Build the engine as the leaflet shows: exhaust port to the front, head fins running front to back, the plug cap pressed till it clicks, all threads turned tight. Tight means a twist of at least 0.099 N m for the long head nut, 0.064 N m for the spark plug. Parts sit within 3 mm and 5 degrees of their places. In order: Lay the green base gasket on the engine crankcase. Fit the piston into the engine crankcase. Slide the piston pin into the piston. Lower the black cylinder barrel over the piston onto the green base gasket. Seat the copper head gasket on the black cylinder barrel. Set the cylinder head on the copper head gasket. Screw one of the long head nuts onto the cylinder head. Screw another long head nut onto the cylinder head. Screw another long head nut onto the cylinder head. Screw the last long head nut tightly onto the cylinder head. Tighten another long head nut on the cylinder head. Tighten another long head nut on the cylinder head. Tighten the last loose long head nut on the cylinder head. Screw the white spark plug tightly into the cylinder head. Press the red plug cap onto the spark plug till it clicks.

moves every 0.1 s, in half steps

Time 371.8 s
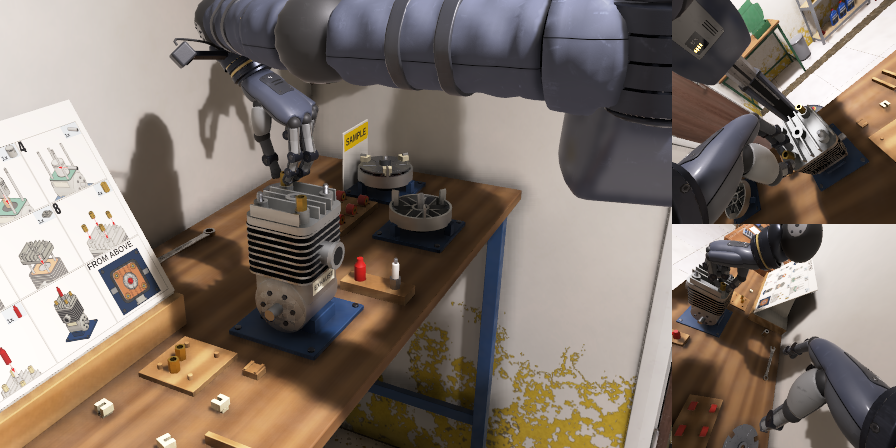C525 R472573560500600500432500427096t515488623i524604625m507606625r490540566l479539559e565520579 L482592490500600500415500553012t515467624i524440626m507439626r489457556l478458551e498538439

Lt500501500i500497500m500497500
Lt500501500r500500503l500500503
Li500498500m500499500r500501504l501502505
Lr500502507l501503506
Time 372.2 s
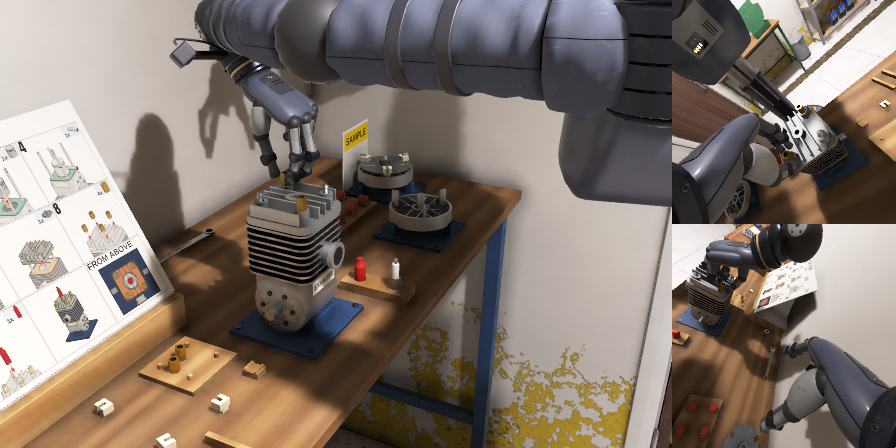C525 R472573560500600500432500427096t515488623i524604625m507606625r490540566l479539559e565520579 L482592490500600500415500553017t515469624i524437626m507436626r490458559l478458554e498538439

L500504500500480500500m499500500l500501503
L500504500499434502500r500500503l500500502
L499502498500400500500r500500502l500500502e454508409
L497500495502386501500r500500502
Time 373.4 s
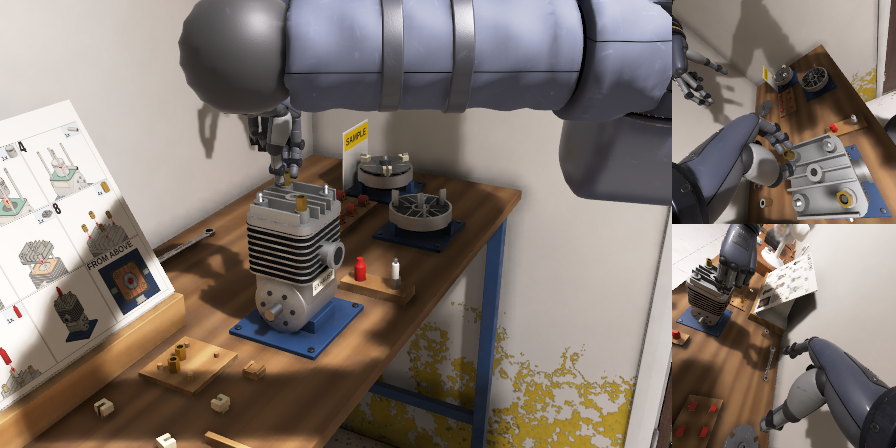C525 R472573560500600500432500427096t515488623i524604625m507606625r490540566l479539559e565520579 L482592489500600499482499402018t515469624i524437626m506436626r490460566l479461560e484530389

L502502501502434501500
L502502501501436498500e504464499
L502502501501438498500e500508500
L502502501500432500500e496550501
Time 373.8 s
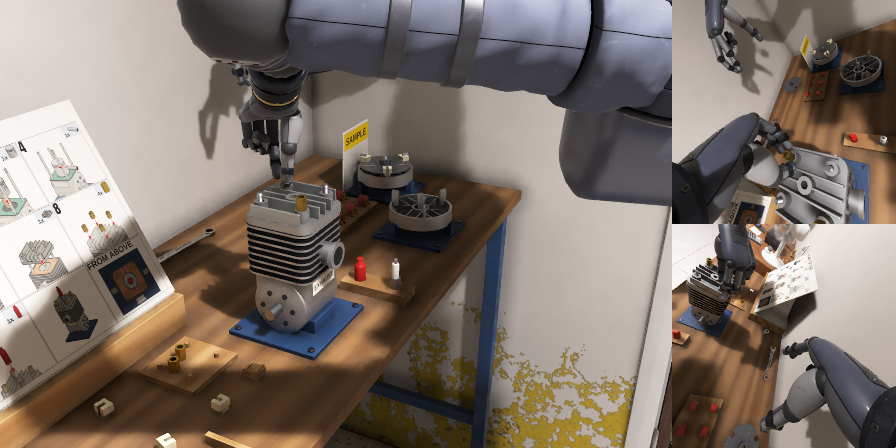C525 R473574560500600500432500427096t515488623i524604625m507606625r490540566l479539559e565520579 L483593490501600500529500404018t515469624i524437626m506436626r490460566l479461560e485523389

L500502500499414502500e493580517
L498500499500410500500
L499500502502442501500
L499500502499478502500
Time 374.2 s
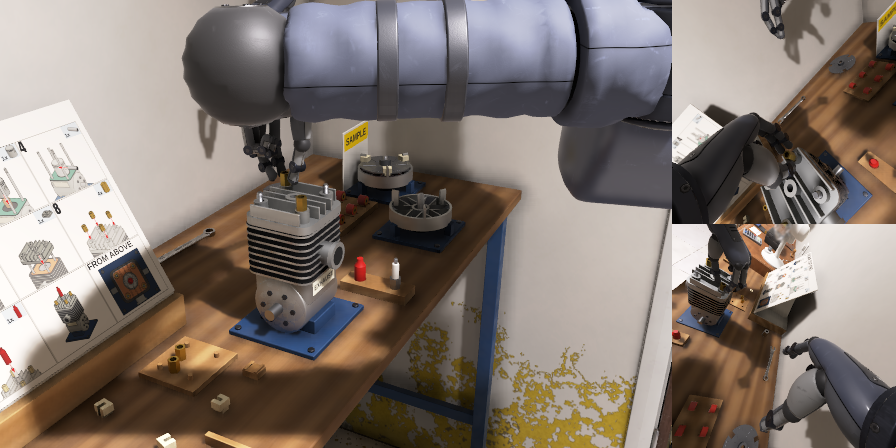C525 R472573560500600500432500427096t515488623i524604625m507606625r490540566l479539559e565521579 L482592490500600501574500433018t515469624i524437626m506436626r490460566l479461560e484535394

hold
hold
hold
hold
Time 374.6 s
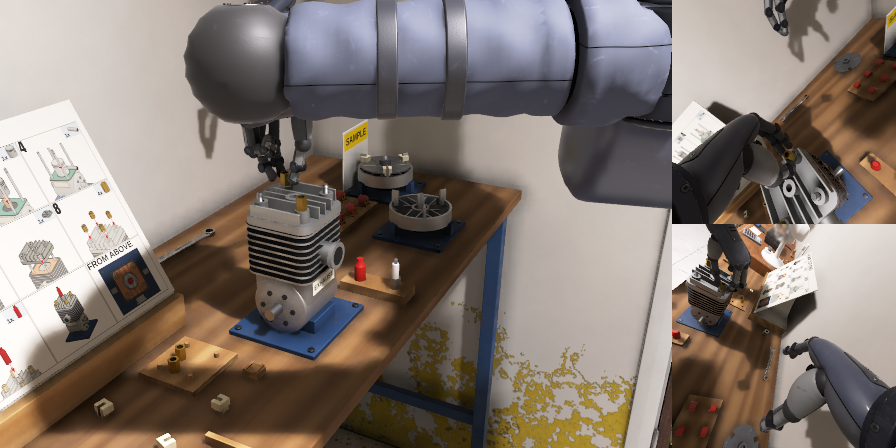C525 R472573560500600500432500427096t515488623i524604625m507606625r490540566l479539559e565521579 L482592490500600500576500435018t515469624i524437626m506436626r490460566l479461560e484535394

hold
Lt500499501i500503500m500503500
Lt500496501i500506500m500506500
Lt500495500i500506500
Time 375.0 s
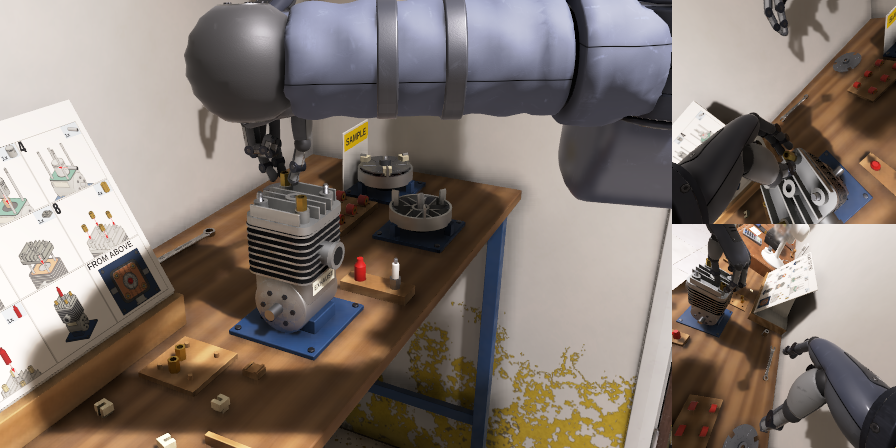C525 R472573560500600500432500427096t515488623i524604625m507606625r490540566l479539559e565521579 L483592490500600500576500435014t515468625i524439626m506439626r490460566l479461560e484535394

L500502500t500494500i500506500m500506500
Lt500498500i500507500m500506500
Li500501499m500506499
Lt501495499i499504499m500502499
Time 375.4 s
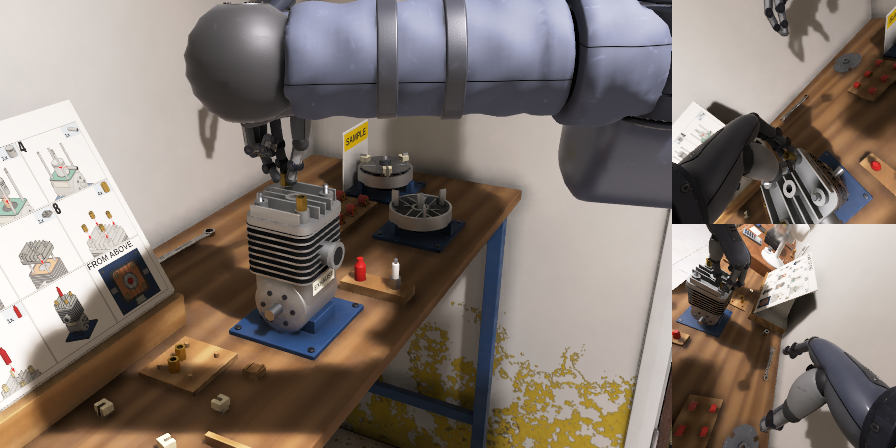C525 R472573560500600500432500427096t515488623i524604625m507606625r490540566l479539559e565521579 L482592490500600500576500435007t514467625i525444627m506445626r490460566l479461560e484535394

Lt501489497i498505498m500503498r500500499l500500499
Lt502484495i498508497m500504497r500500497l501500497
Lt502487496i499507498
L500502500500502500500t502489497r500500497l501499497
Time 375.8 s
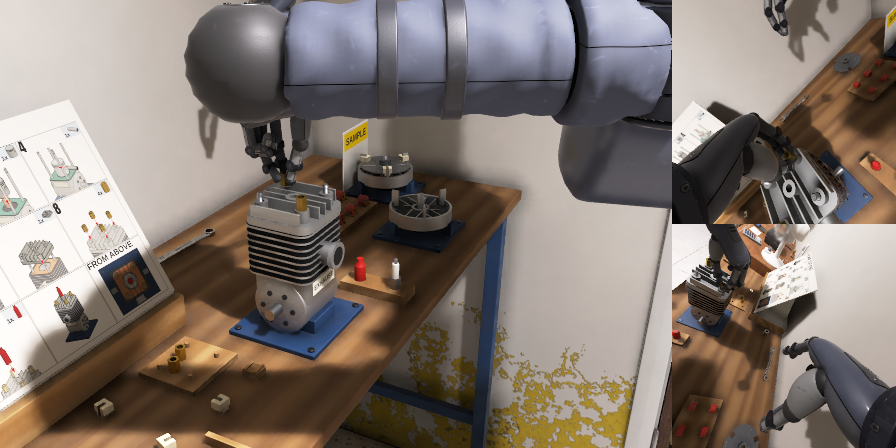C525 R472573560500600500432500427096t515488623i524604625m507606625r490540566l479539559e565521579 L482592490500600500576500435005t514464625i524443626m506445625r490460563l479461557e484535394

L500502500500532500500r500500497l501500497
L500502500500568500500i498507497l500500498e500484461
L501502498501584498500t502489496r500500497l500500498
L501502498501580498500
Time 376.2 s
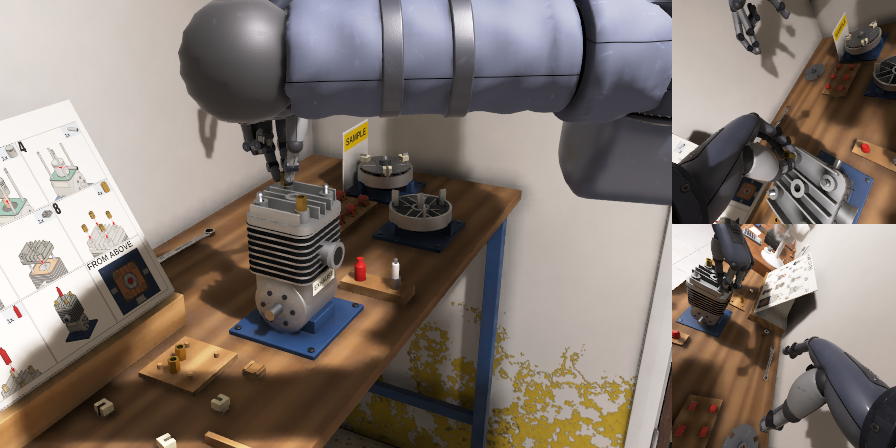C525 R472573560500600500432500427096t515488623i524604625m507606625r490540566l479539559e565520579 L482592490500600499544499410005t515464625i525443626m506445625r490460560l479461554e484533388

L500502500500574500500t501488496i497509497m499505498r500499497l500499498
L500502500502572501500t500487496i497510497l500499498
L500502500502572501500
L500502500500574500500i498510496r500499499l500499499e500520525
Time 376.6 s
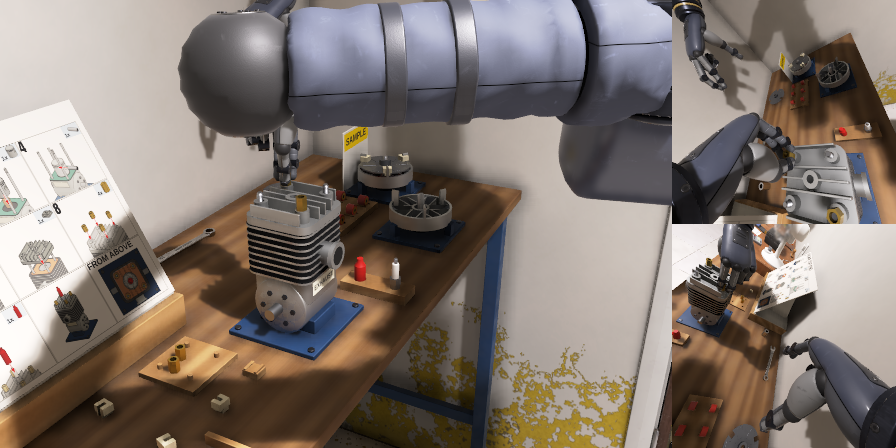C525 R472573560500600500432500427096t515488623i524604625m507606625r490540566l479539559e565520579 L482592490500600500491500400003t516463624i524443626m505446625r490459557l478460552e484536387

L500502500500578500500t499487495l500499499
L499502502500588500500
L499502502500598500500r500499499
L499502502500608500500t498489496i497508497
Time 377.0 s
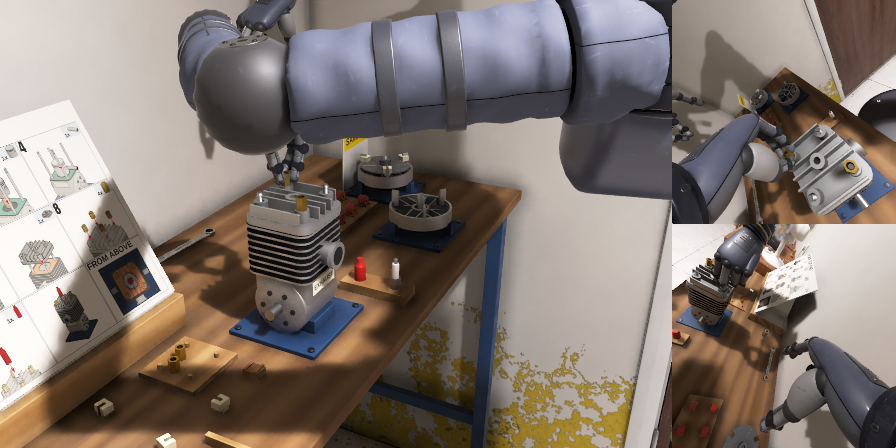C525 R472574560500600500432500427096t515488623i524604625m507606625r490540566l479539559e565519579 L482593490500600500433500425002t516463624i525444626m505446625r490458557l478459551e485542399

L500502500499614502500e515492614
L500502500499616502500
L500502500499616502500
L500502500499616502500e547478620
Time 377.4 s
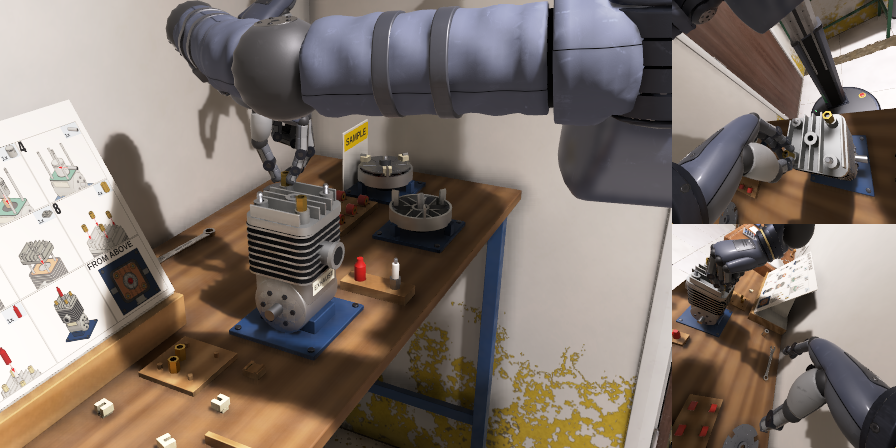C525 R472573560500600500432500427096t515488623i524604625m507606625r490540566l479539559e565520579 L482593490500600501400500501003t516463624i524444626m505446625r490458556l478459551e490542424

L500502500499612502500t498488496i498510497m501504498r499499499
L500500500498576501500e536476568
L501500498498532501500
hold
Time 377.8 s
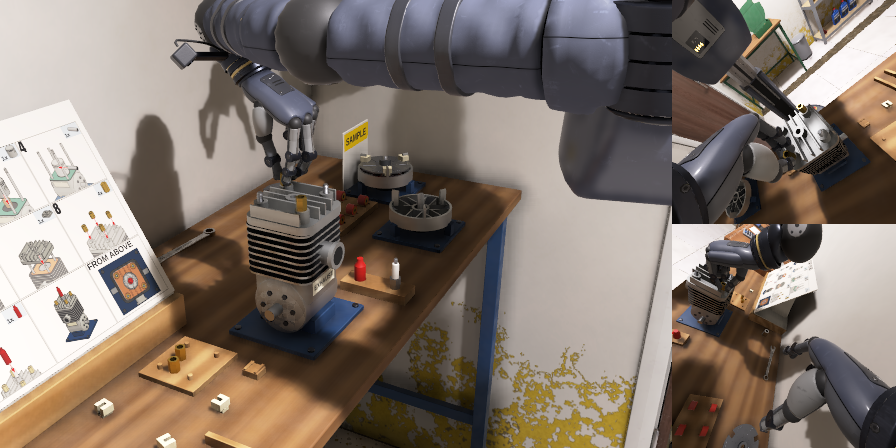C525 R472574560500600500432500427096t515488623i524604625m507606625r490540566l479539559e565520579 L482593490501600500415501553003t516463624i525444626m506446625r489457556l478459551e498538438

hold
hold
Lt496487495
hold
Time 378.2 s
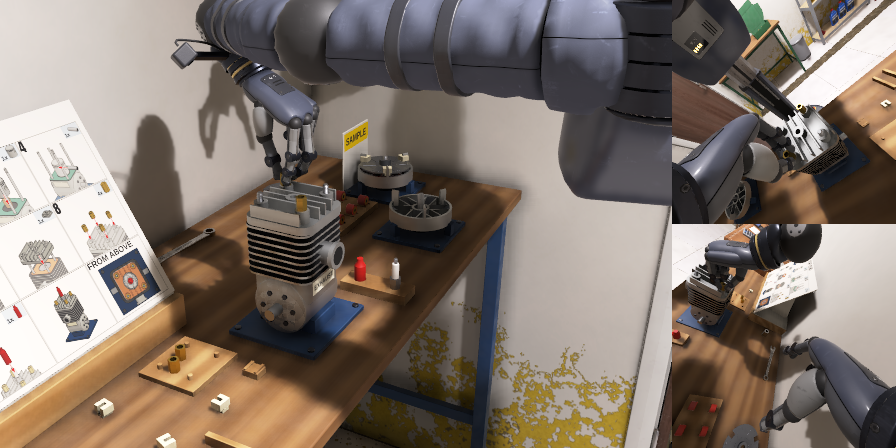C525 R472573560500600500432500427096t515488623i524604625m507606625r490540566l479539559e565520579 L482593490501600500416501554003t516463624i525444626m506446625r489457556l478459551e498538438

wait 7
Lt496487496i497509496m500503499
hold
hold
hold
L499502498
hold
Lt498491497i498507498m500502499
Lt499497499i499502499m500501499
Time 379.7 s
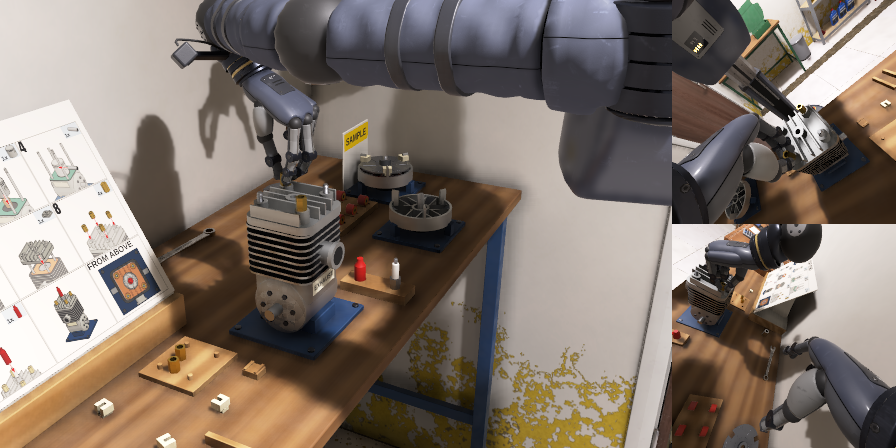C525 R472573560500600500432500427096t515488623i524604625m507606625r490540566l479539559e565520579 L482592490501600500415500553004t515464625i525444626m506446625r489457556l478459551e498538438

Lt500501500i500499500m500499500
Lt500502500i500498500m500497500
Lt500503500i500497500m500496500
Lt500504500i500495500m500494500r500500501
Lt500507499i499492499m500490500r500501502l500501502
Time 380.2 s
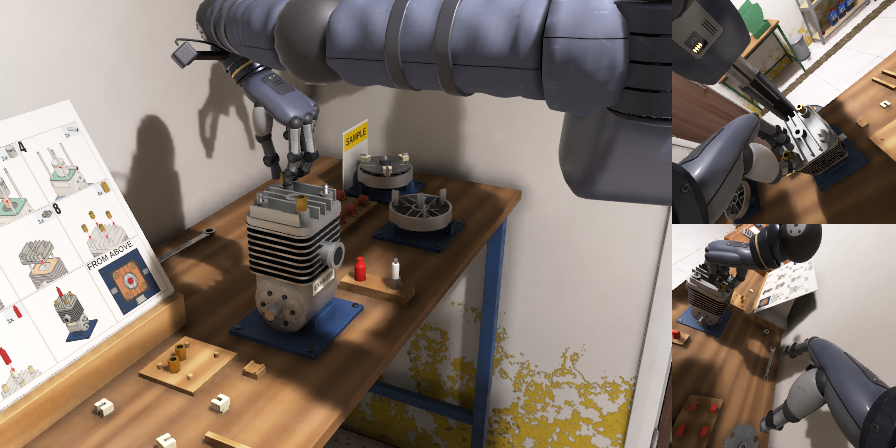C525 R472573560500600500432500427096t515488623i524604625m507606625r490540566l479539559e565520579 L482592490500600500416500553011t515467625i525440626m506442625r489457556l478459551e498538438

Lt500505499i499494499m501490500r500502506l501502505
Lt500503500m501495501r500501504l501501504
Lr501503504l501502504
L500500500i500501500m500502500r501502503l501501503
